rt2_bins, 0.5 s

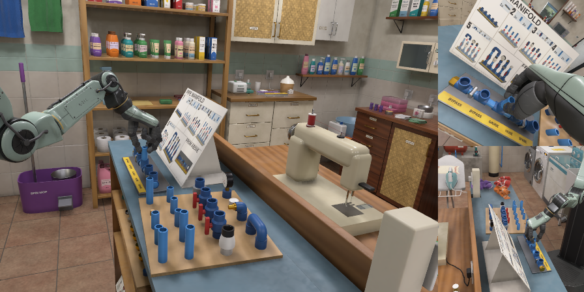R 700 -1 101, 3 1 -100, 79 -61 2, 11, tips 19 38 148, 30 66 150, 7 70 149, -14 51 68. Camera -170 -747 500, 84 44 -32, 48 -88 6

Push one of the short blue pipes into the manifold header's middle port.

0 128 127 114 128 128 128 255 128 128 128 128 128 128 128 128 128 128 128 128
